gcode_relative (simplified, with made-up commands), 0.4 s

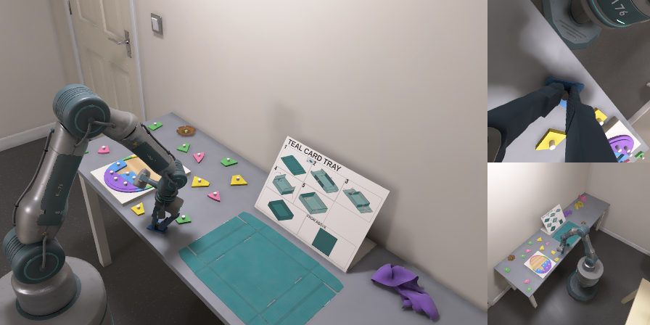R 407 -119 775, -4 31 -95, -11 94 32, 11. Base. Camera -430 -756 1768, 76 29 -57, 39 -92 5

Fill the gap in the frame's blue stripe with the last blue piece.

G91 G1 X8.5 Y11.2 Z37.2 A0.1 B0.1 C-3.9 S0.8
